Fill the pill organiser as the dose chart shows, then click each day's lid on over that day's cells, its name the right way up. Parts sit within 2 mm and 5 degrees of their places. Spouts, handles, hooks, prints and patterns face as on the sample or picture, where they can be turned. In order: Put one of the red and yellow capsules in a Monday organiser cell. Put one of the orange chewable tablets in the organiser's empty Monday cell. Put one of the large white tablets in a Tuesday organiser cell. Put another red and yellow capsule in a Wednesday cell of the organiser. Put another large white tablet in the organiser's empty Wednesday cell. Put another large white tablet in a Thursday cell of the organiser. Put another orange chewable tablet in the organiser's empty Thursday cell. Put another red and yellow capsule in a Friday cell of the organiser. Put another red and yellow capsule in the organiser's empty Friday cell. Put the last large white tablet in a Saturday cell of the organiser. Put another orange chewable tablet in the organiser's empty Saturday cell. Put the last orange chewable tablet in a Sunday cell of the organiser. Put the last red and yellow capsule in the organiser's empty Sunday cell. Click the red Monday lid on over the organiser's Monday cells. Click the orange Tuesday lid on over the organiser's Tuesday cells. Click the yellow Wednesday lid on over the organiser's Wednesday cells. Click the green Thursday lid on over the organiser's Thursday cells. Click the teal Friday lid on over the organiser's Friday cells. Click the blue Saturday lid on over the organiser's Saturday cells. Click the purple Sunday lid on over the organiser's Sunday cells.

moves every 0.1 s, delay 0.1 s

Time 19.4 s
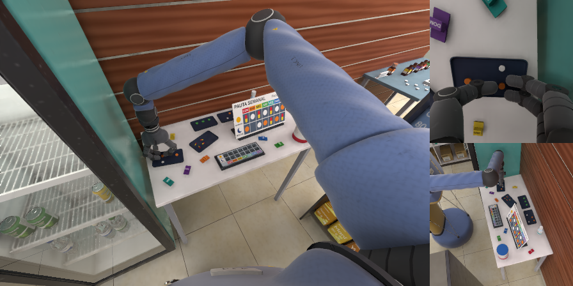C548 R436668381500600500402500481013t500482658i515517660m485517660e535538383

R500499499
hold
hold
hold
R499501498
R499504497
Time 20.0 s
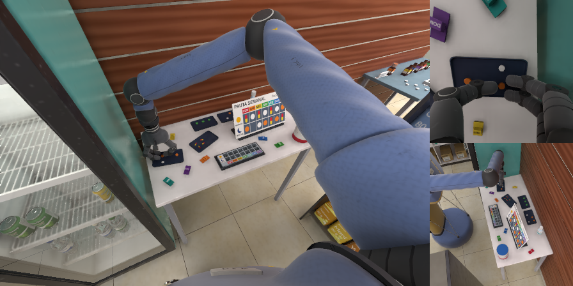C548 R436668381500600500402500481013t500482658i515517660m485517660e535538384

R499505498
R499504499
R500503499
R500502499
hold
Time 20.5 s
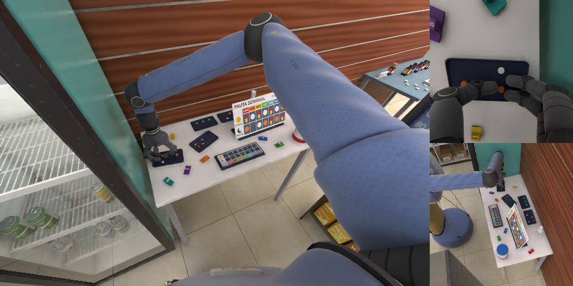C548 R436670381500600500402500481013t500482658i515517660m485517660e534540384

hold
Rt500505500i500495500m500496500
R500499499
Rm500495500
R500500499t500499500i500495500m500500501
R499500499i500495500
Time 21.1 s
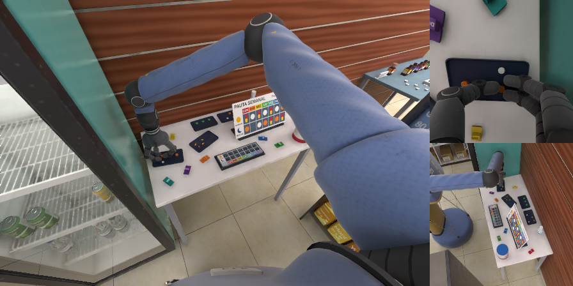C548 R436670381500600500402500481005t500486659i515512660m485514660e535540384

Ri500495500m500501500
Rt500501500i500501500m500499500
Rt500502499i500501499m500498499
hold
hold
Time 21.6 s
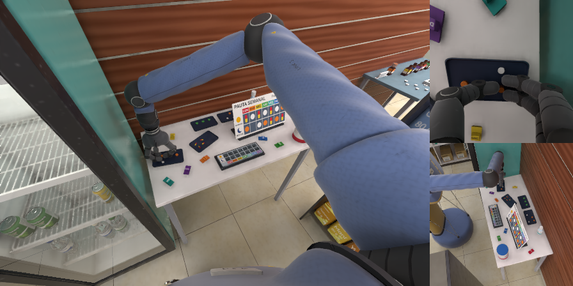C548 R436670381500600500402500481004t500485658i515509659m485514660e535540384

R500497499m500498500
R500495499
R499491499
R499489499
R499492499
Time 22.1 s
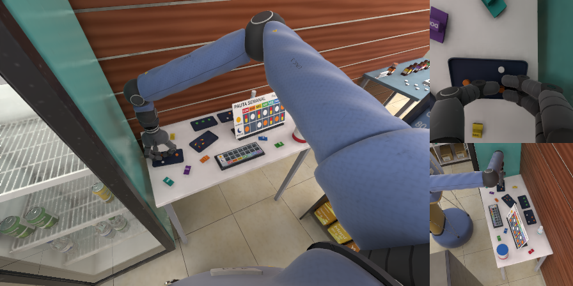C548 R436668381500600500402500481004t500485658i515509659m485513660e535539384

hold
hold
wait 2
R508495498
R519492497500499500500t500501500i500500501
R534491497500497500500e533492503
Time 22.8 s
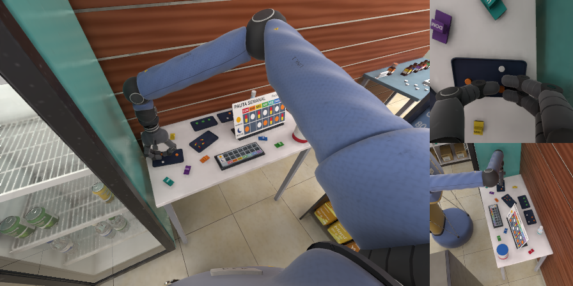C548 R438666381500600500402500481004t500485658i515510659m485513660e537538384

R546492496500496500500e542489502
R553493495500496500500e550491501
R556495494500496500500e552495499
R556497495500496499500e554497498
R556498495499496499500e552495495
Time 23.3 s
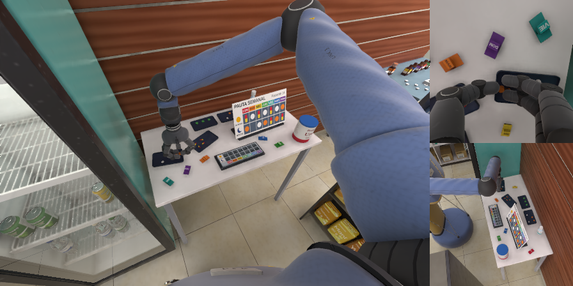C548 R462663379499600501403499474004t500485658i515510660m485513660e560532384

R556498494499496499500
R556498494500495499500
R556500495500495499500
R555501495499496499500e555498486
R551502495500497499500e550498485
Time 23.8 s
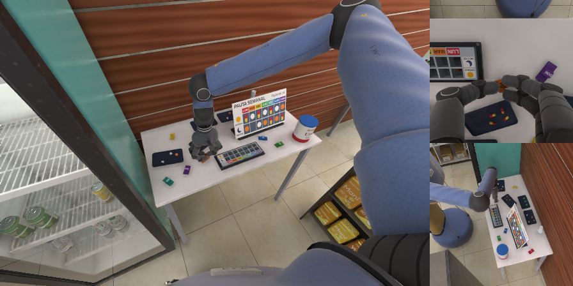C548 R493663376500600500406500466004t500485658i515510660m485513660e590530380

R544502495500497499500e543502486
R533504496500497499500e532504489
R523505498500498499500
R512504498
R505501498
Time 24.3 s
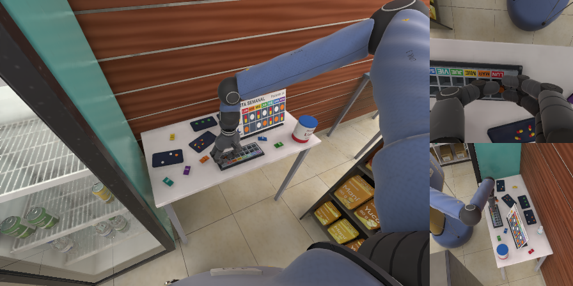C548 R515666374500600500408500461004t500485658i515510660m485513660e610532373

R501500499500500500500
hold
hold
hold
R500500498
R500501498m500499499
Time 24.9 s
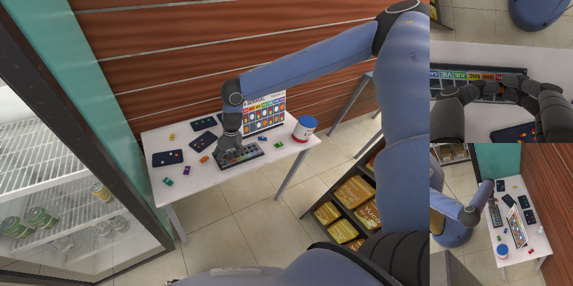C548 R516667374500600500408500461004t500485658i515510660m485513660e612532372

Rt500501500
Rt500499500i500501500m500501500
Rt500497500i500503500m500502500
Rt500496500i500504500m500504500
Rt500492500i500511500m500508500
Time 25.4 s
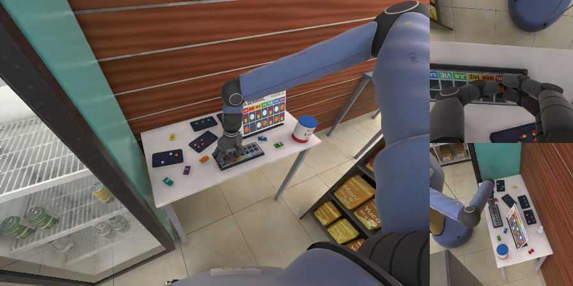C548 R517667374500600500408500461006t500484659i515511660m485514660e612533372

Rt500494500m500506500
hold
hold
hold
hold
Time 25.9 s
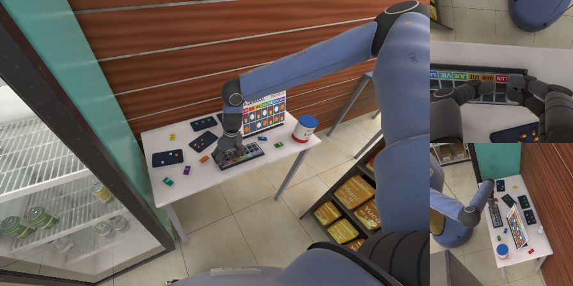C548 R517667374500600500408500461022t500477658i515521660m485521660e612533372

hold
R495494504t500502500m500499500
R490489512i500499500
R482488524t500504500i500497500m500497500
R476489535t500501500i500499500m500499500e476495508
R473491542e472494509
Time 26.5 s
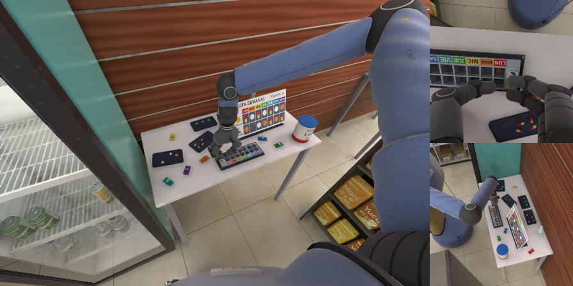C548 R511663382500600500408500461018t500480658i515520660m485519660e608531374

R475493546i500499500m500499500e472498509
R478495548i500499500e473502509
R480496549e475501508
R484499550t500502500i500498500m500498500e474505508
R488500551t500501500i500499500m500499500e476506507
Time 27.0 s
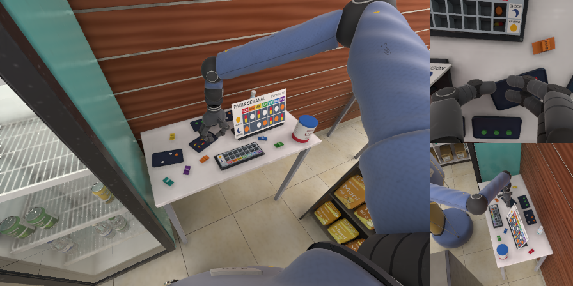C548 R499661409500600499408500461017t500479659i515519660m485518660e593528378

R492501552e476508507
R498502552m500499500e478507506
R505503551t500501500
R512504550i500499500
R521504547
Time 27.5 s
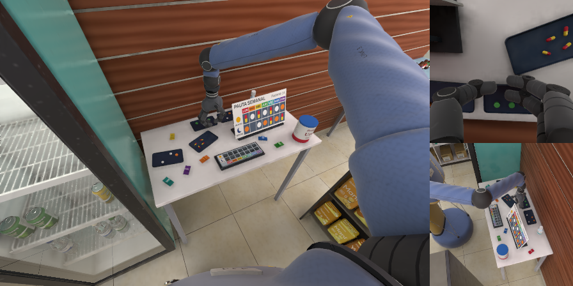C548 R498663437500600499408499460015t500480659i515518660m485517660e581531382

R529503542t500501500
R535503532e504505500
R536502522
R528503511
R519506503
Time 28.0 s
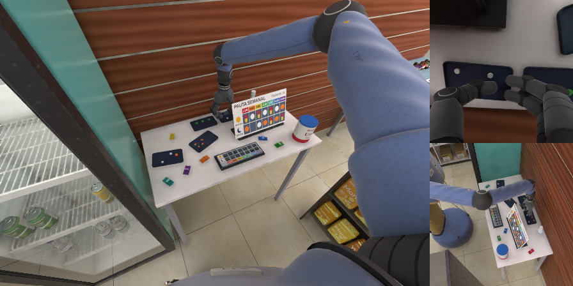C548 R515665456500600500408499461013t500481659i515517660m485517660e582533382

R510506500
R503503499
hold
hold
hold
hold
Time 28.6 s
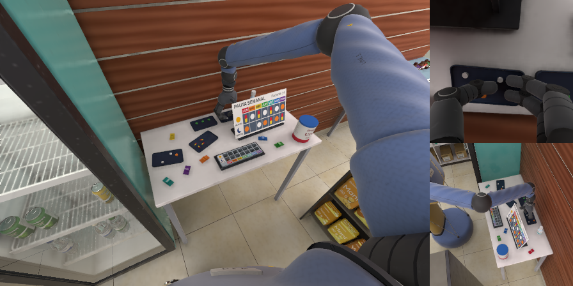C548 R519667456500600500408500461013t500481659i515517660m485517660e585535381

hold
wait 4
R501501500500505500500
R502504500500509500500
R501505500500507500500
R500503500
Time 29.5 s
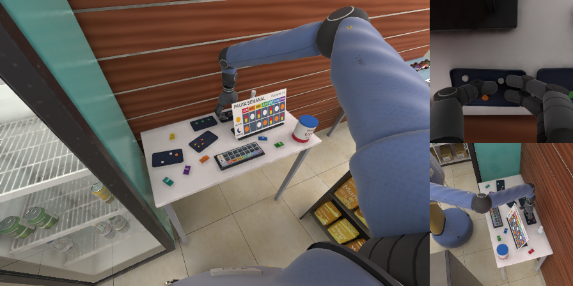C548 R519669456500600500405500468013t500481659i515517660m485517660e585537381

R499502499
R499502498
hold
R500500499
Rm500501500
hold
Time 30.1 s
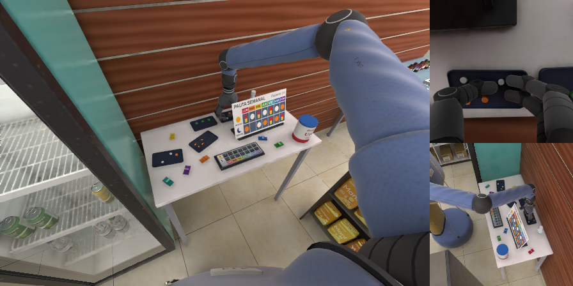C548 R519670457500600500405500469013t500482658i515517660m485517660e585538382

Rt500504500i500496500m500496500
R500499499
Rt500504500i500496500m500495500
Rt500504500i500496500m500495500
Ri500496500m500495500
Rt500500501i500499500m500495500
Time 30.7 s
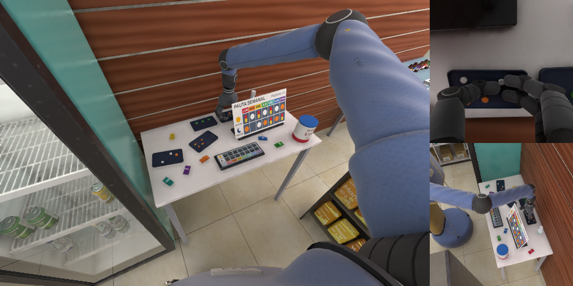C548 R519670457500600500405500469003t500487658i515513660m485511660e585538382

Rt500499500m500501500
Rt500501499i500498499m500501499
hold
Rm500499499
Rm500499500
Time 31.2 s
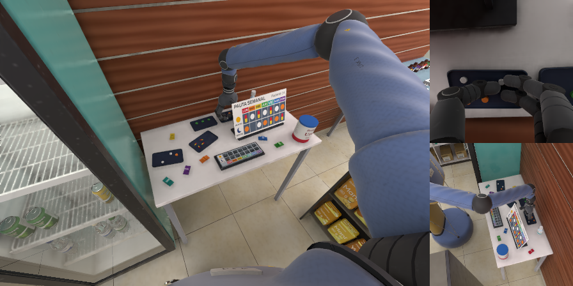C548 R519670457500600500405500469002t500487658i515513660m485510659e585538382

R500497499
R500495499
R499491498
R499488498
R499491499
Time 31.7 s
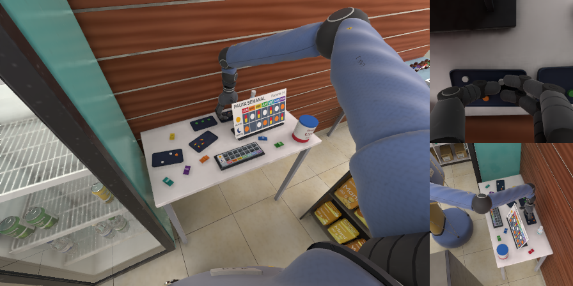C548 R519668456500600500405500469001t500487658i515513660m485509659e586537381

hold
hold
hold
R493493497
R485488493e489496502
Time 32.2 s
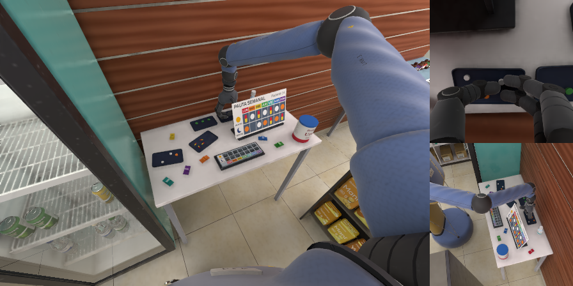C548 R519667456500600500405500469001t500487658i515513660m485509659e586536381

R472487484e486493502
R463490474
R462494465
R467497457
R477498450499499500500e504499499
